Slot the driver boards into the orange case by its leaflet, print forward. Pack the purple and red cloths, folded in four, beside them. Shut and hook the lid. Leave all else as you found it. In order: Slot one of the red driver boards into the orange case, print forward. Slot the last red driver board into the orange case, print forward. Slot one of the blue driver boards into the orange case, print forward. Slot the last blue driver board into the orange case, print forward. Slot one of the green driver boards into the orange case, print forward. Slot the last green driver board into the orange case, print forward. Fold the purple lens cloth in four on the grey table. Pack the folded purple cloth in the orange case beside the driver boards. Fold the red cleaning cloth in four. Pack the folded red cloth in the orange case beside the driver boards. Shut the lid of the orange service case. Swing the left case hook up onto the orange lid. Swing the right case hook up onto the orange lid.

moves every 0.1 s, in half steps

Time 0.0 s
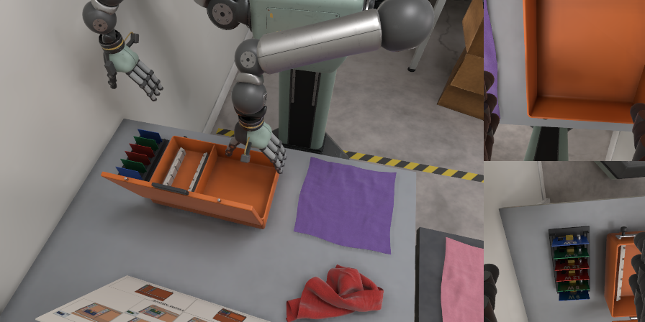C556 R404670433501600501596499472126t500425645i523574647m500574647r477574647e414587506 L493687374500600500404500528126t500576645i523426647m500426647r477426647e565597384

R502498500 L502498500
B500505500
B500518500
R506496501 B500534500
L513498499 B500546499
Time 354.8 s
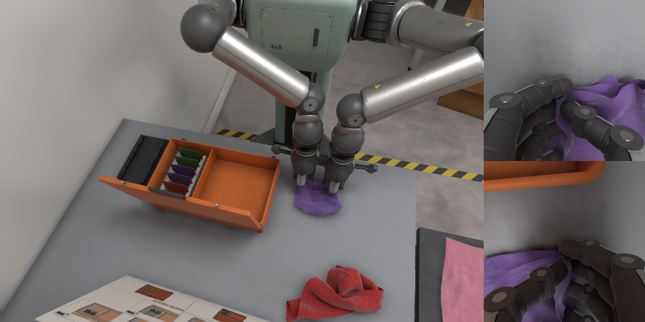C556 R526718376500600500528500596000t500494642i523505644m500512647r477505645e469609409 L549719368499600500471500404000t500505643i523498644m500488648r477497645e613612378

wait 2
L500498502
hold
R500500502 L500500502
R500508502 L500508502
R497514503 L500514502
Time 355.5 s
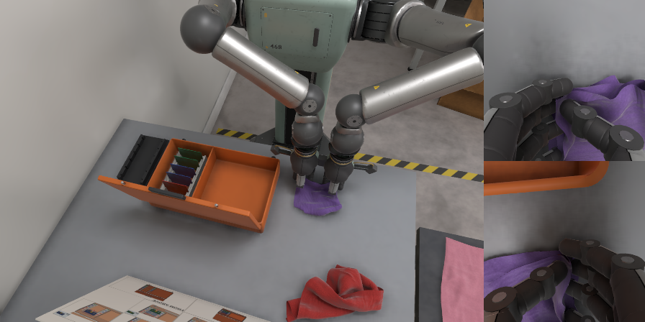C556 R526720376500600500528500596000t500494642i523505644m500512647r477505645e469609409 L549720368499600500471500404000t500505643i523498644m500488648r477497645e613613378

hold
Rt500506498m500492498
Rt500502500i500501501m500494499r500501500 L501502502t500497498i500497500m500508497r500499500
R500502502t500497502i500504502m500497499r500504501 Lt500504501i500494502m500504499r500495502
Rt500494502i500505502m500498499r500505501 Lt500507502i500492502m500503499r500494502
Rt500492502i500506501m500500499r500507501 Lt500507502i500493502m500502499r500493502
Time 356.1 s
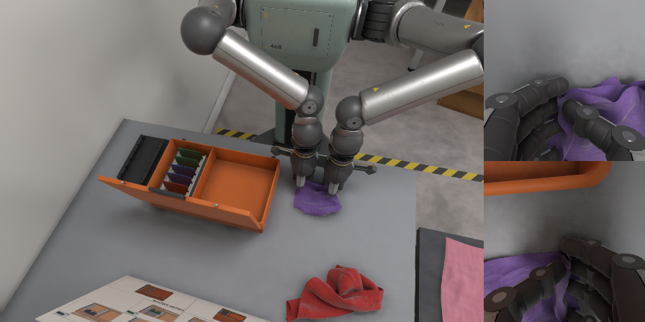C556 R526720376500600500528500596002t500492643i523508646m500511647r477508646e469610408 L549721368499600500471500404002t500508644i523494646m500489647r477493646e613613378

R499500504t500492502i500504501r500505501 L501500504t500508502i500494501m500500499r500493501
R501498506t500493502i500504501m500502500r500504501 L501500506t500507501r500495500
R501498506t500494501i500503500m500503500 L501500506t500509501i500496500m500497500r500494500
R501498506t500494501i500503500m500503500r500503500 L501500506i500498500r500498500
R499500506t500493500i500504500m500503500r500503500 L499500506t500510501i500496500m500495500r500497500
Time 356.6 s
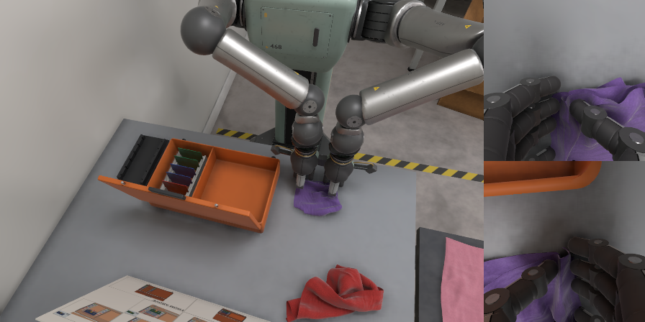C556 R526720377500600500528500596012t500484645i523513646m500513646r477513647e469610409 L549721369500600500471500404010t500515644i523487646m500487646r477486647e613614378

R499500506i500503500 L499500506
R501500506t500493500i500504500m500504500r500504500 L501500506t500510501i500496500m500496500r500497500
R501498506 Lt500509501i500497500m500497500r500497500
R501498506t500493500i500504500m500504500r500504500 L499500504t500510501i500496500m500496500r500496500
R501498506t500494500i500504500m500504500r500504500 L501500506t500509501i500496500m500496500r500496500
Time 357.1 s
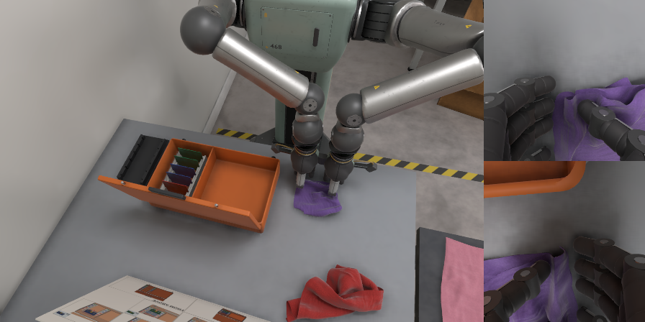C556 R527720378500600500528500596024t500476645i523518647m500518646r477518647e469610409 L549721370500600500471500404023t500523644i523482647m500482646r477482647e614614378

R501500506t500498500i500504500m500504500r500504500 L501500506t500509501i500496500m500496500r500496500
R501498506i500504500m500504500r500504500 L501500506t500509501i500496500m500496500r500496500
R501498506i500503500m500504500r500504500 Li500496500m500496500r500496500
R501498506t500499500i500504500m500504500r500504500 L499500504t500508501i500495500m500495500r500495500
R499500506t500498500 L499500504
